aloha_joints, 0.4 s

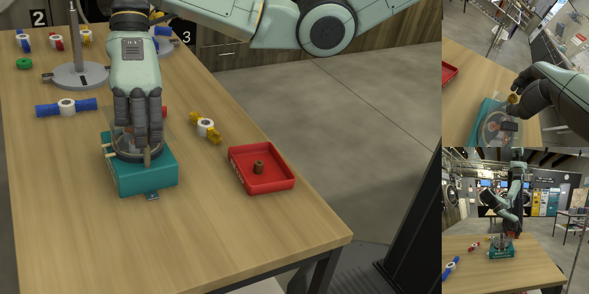R joints 24 45 61 41 -109 -89, 686 -135 136, 1 4 -100, 21 98 4, 36, tips 19 29 149, 30 84 150, 9 84 150, -13 48 80. Torso joints 650. Camera 837 472 567, -35 -72 -59, -92 39 8
[0.423, 0.787, 1.056, 0.719, -1.907, -1.555, 0.32, 0.019, 0.029, 0.149, 0.030, 0.084, 0.150, 0.009, 0.084, 0.150, -0.013, 0.048, 0.080, 0.650]

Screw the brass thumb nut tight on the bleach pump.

[0.424, 0.786, 1.059, 0.719, -1.906, -1.551, 0.23, 0.019, 0.034, 0.148, 0.030, 0.080, 0.150, 0.009, 0.078, 0.150, -0.013, 0.049, 0.079, 0.650]
